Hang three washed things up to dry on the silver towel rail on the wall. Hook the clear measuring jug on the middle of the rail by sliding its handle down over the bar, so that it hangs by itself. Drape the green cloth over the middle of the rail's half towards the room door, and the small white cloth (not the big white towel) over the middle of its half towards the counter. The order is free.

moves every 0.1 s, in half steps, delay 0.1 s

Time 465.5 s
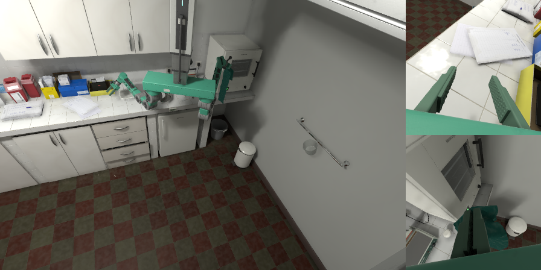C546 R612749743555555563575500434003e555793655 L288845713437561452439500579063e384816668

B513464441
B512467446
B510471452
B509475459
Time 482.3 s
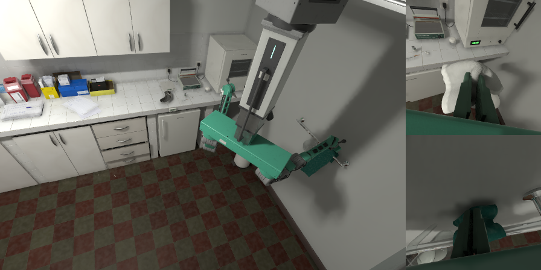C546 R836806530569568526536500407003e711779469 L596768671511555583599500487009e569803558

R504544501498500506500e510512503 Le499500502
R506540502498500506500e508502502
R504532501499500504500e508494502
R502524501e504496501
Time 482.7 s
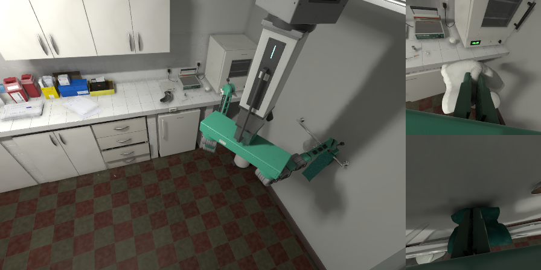C546 R837815530566570526536500407003e712780469 L596768671511555583599500487009e569803559

Re502500501
hold
hold
hold
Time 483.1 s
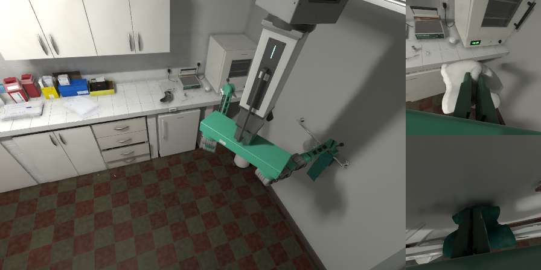C546 R838817530566571525536500407003e713780469 L596768671511555583599500487009e569803558

hold
hold
R500508500
R500516500500500500536
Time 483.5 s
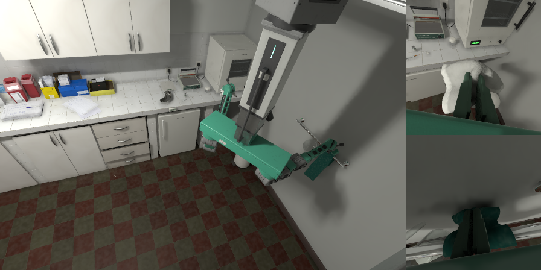C546 R838817530566571526536500407003e713780469 L596768671511555583599500487009e569803558

R500514500
hold
L500500500
hold
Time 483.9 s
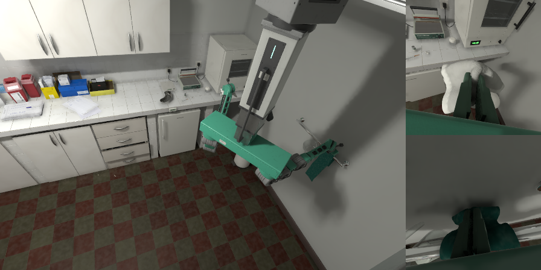C546 R838818530566570526536500407004e713781469 L596768671511555583599500487009e569803558

hold
hold
hold
hold
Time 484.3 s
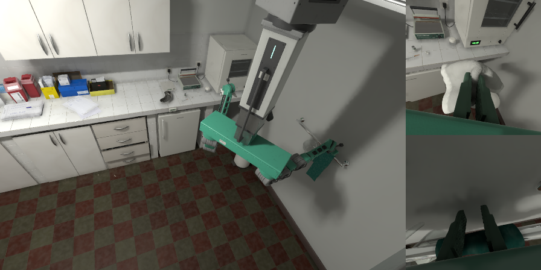C546 R838818530566570526536500407033e713781469 L596768671511555583599500487009e569803558

hold
hold
hold
R491486495
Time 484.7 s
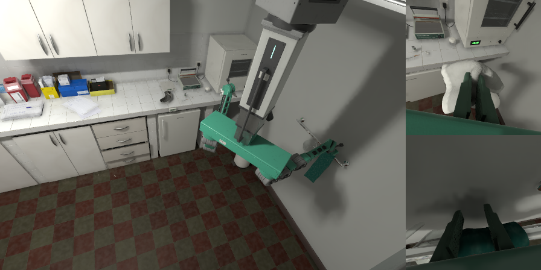C546 R838819530566570526536500407039e713781469 L596768671511555583599500487009e569803558

R483466493
R474454490
R468450488501500498500
R453454484502500494500
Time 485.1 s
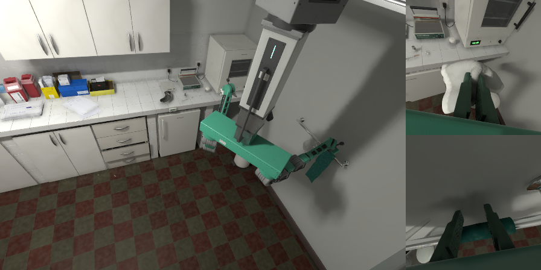C546 R834811529566570526536500407039e711784468 L596768671511555583599500487009e569803558

R438460477502500492500
R423464471503500490500
R419460470505500489500
R419460470505500489500
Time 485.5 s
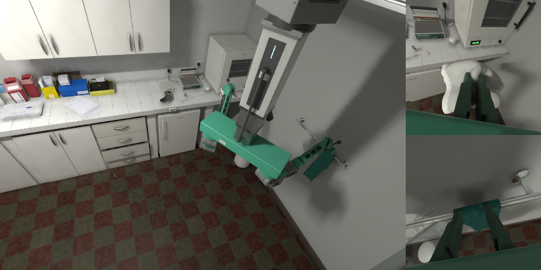C546 R820802523571565527536500407039e701797464 L596768671511555583599500487009e569803558

R421460472503500490500
R424462473503500490500
R432466476503500490500
R447476480502500494500
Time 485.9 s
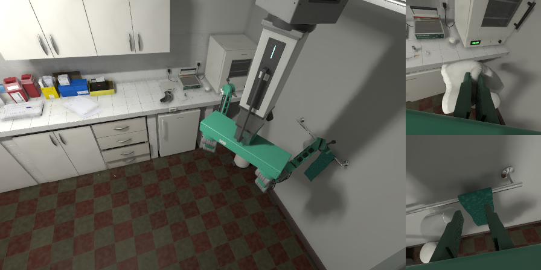C546 R803794517576558529536500407039e689809459 L596768671511555583599500487009e569803558

R464482487501500496500
R483490495
R494498498
Re516528509
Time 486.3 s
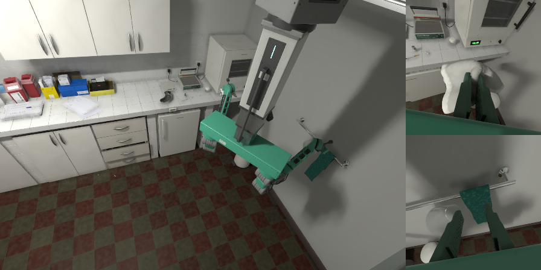C546 R796790514577556530536500407039e684813457 L596768671511555583599500487009e569803558

hold
hold
hold
hold
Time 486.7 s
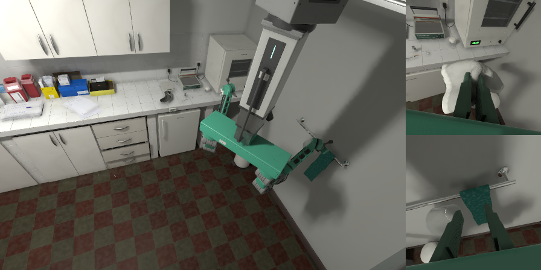C546 R796791514577556530536500407039e684814457 L596768671511555583599500487009e569803558

hold
hold
hold
hold
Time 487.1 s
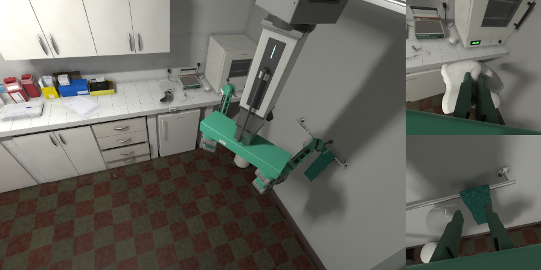C546 R796791514577556530536500407039e684814457 L596768671511555583599500487009e569803558

hold
hold
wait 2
B500501497
B500501490
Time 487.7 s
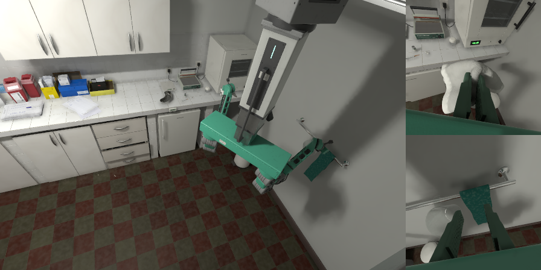C546 R796791514577556529536500407039e684814457 L596768671511555583599500487009e569803558

B500502481
B500503472
B500504463
B500505454
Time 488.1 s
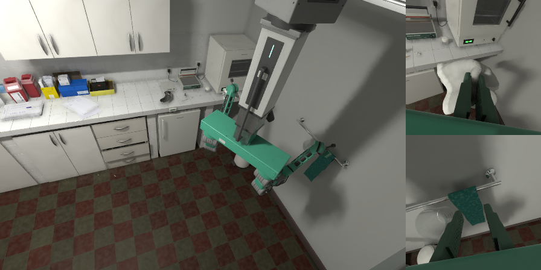C546 R798791502579556524529500404039e683814453 L609768672517555582598500480009e573803560

B500506447
B500507441
B500508435
B499508431
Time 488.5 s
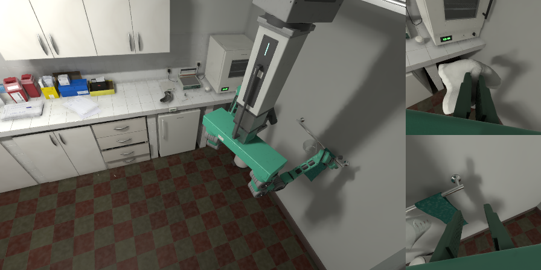C546 R799791469582556511513500401039e677814441 L641768669530555578593500464009e586803565

B500508427
B500508423
B500509421
B500509419
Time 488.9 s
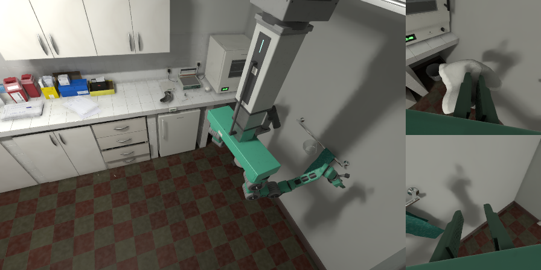C546 R791790426582556492490500400039e667814426 L682768656547555569583500444009e605803567

B500509419
B500509420
B500509423
B500509427
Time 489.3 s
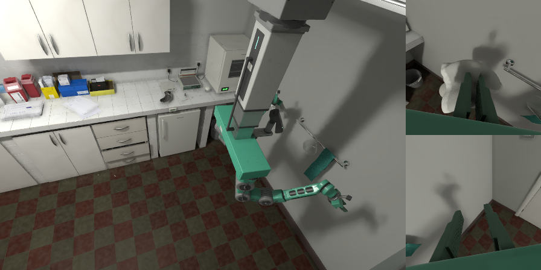C546 R771790382578556472466500406039e651814413 L723768631563555556566500425009e626803565

B500508430
B500507435
B500506440
B500506447
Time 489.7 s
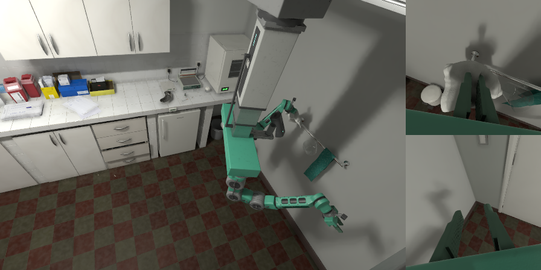C546 R747790349570556456447500415039e635814405 L752768604573555541549500413009e643803559

B500505455
B499504464
B499503471
B500502480
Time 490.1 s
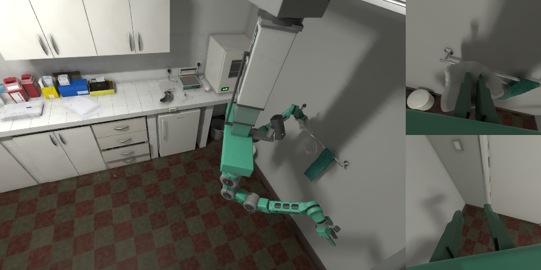C546 R728790332564556447437500423039e624814401 L766768584578555531537500407009e654803552

B500502489
hold
hold
hold
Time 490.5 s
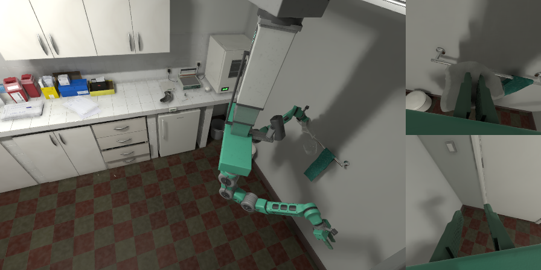C546 R724791329562556446434500425039e621814401 L769768579579555529535500406009e656803551

hold
hold
hold
L520500510
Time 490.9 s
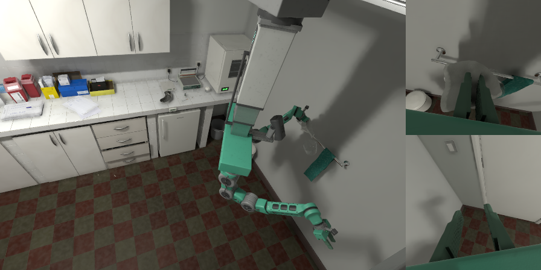C546 R724791329562556445434500425039e621814401 L769768579579555529535500406009e656803551

L541498523
L563496533500500500500
L576496539500500500500
L581498543
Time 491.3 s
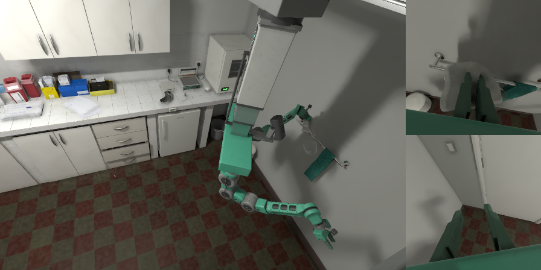C546 R724791329562556445434500425039e621814401 L779768585578555529535500406009e661799553

L581498543500500500500
L576508539
L567522535
L543548523
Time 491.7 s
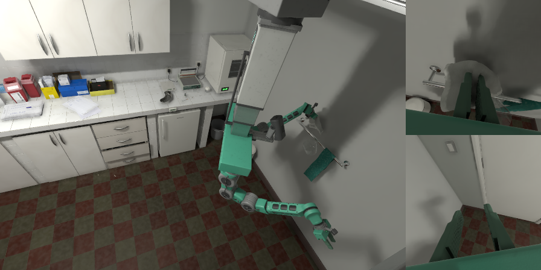C546 R724790329562556445434500425039e621814401 L796769594577556530536500407009e669787557

L520566510
L506580502
L502580499
L500578500
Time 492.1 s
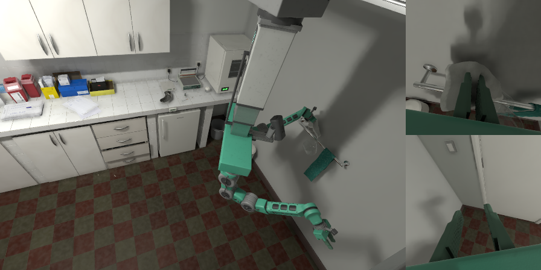C546 R724791329562556445434500425039e621814401 L800783596578555530536500407009e670791558

L496576499
L487570494
L476562489501500498500
L469556486501500496500
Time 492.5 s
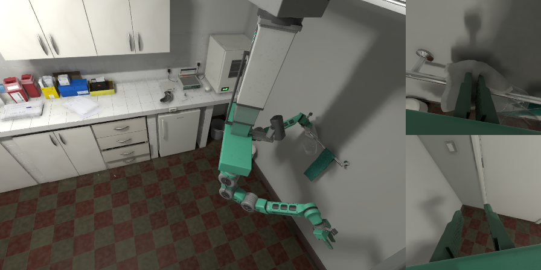C546 R724791329562556445434500425039e621814401 L798799595578555530536500407009e666802557

L464552487502502494500
L474548490502502492500
L485548495503502490500
L495544496503500490500
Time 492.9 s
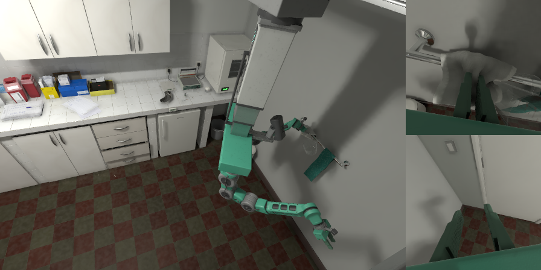C546 R724791329562556445434500425039e621814401 L792810593580551531536500407009e658815555

L498538499502500492500
L500522500
hold
L502500501500500500500
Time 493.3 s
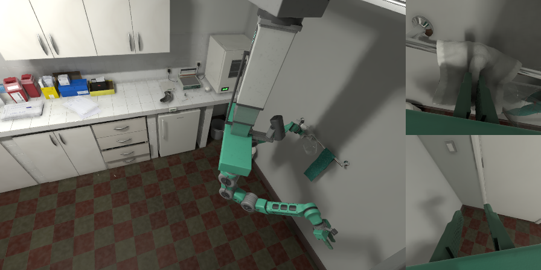C546 R724791329562556445434500425039e621814401 L791816593582547532536500407009e653821553

hold
L501500498
hold
L500498500500502500535
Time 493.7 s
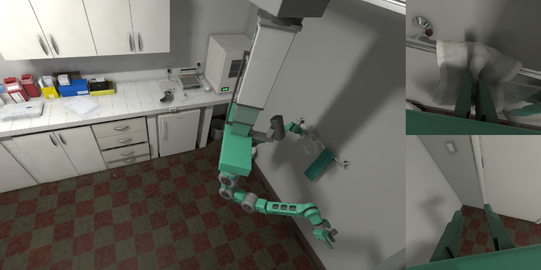C546 R724791329562556445434500425039e621814401 L791816592582547532536500407009e653821553

L500500500
hold
hold
hold
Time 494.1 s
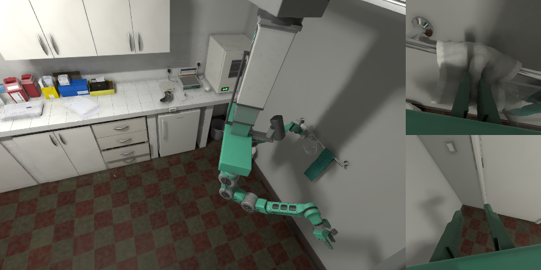C546 R724791329562556445434500425039e621814401 L791816592582547532536500407015e653821553

hold
hold
hold
hold
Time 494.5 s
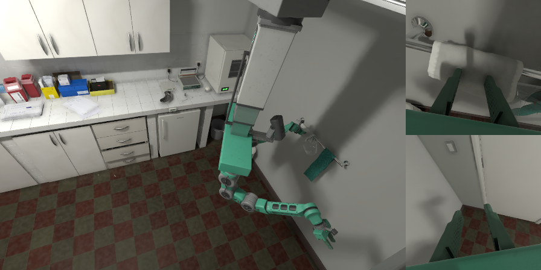C546 R724791329562556445434500425039e621814401 L791816592583547531536500407044e653821553

hold
hold
hold
L479490492499500502500
